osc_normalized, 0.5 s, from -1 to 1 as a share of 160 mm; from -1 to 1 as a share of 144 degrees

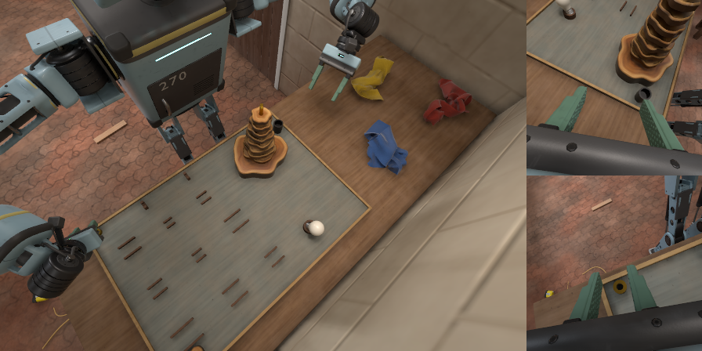R 286 -496 76, -67 13 -73, 19 98 0, 34. L 417 291 204, 19 -68 -71, -96 -27 0, 70. Base. Camera 706 -228 794, -29 29 -91, 64 76 4

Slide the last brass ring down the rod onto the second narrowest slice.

[0.004, 0.003, -0.260, -0.001, -0.003, 0.016, 0.49, 0.000, 0.000, 0.000, 0.000, 0.000, 0.000, -0.28, 0.000, 0.000, 0.000]
